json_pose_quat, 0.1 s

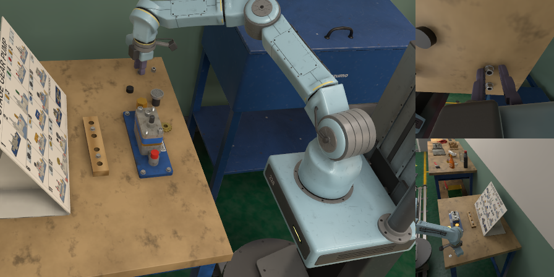R 461 -506 17, 0 0 -100, 29 -96 -1, 23. Camera 821 788 1071, -32 -65 -69, -94 28 17
{"arm": {"position": [0.461, -0.506, 0.017], "rotation": [0.002, -0.989, -0.145, 0.001], "gripper": 0.023}}

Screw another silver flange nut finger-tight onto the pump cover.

{"arm": {"position": [0.461, -0.508, 0.016]}}
